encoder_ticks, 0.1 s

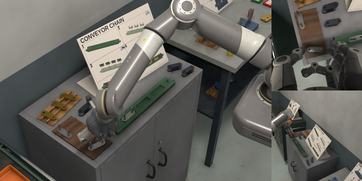R joints -4 66 60 93 116 -84 52, 596 354 79, 37 -17 -91, -41 -91 1, 72, tips 0 -49 176, 30 51 178, 0 47 178, -30 -25 119. Torso joints 884. Base. Camera -53 1139 1210, 39 -63 -67, -85 -52 0
2008,2800,2727,3111,3362,1091,2644,72,0,-49,176,30,51,178,0,47,178,-30,-25,119,884,0,0,2048

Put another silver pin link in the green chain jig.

2008,2805,2724,3113,3352,1098,2645,72,0,-50,175,30,51,178,0,46,178,-30,-25,120,884,0,0,2048
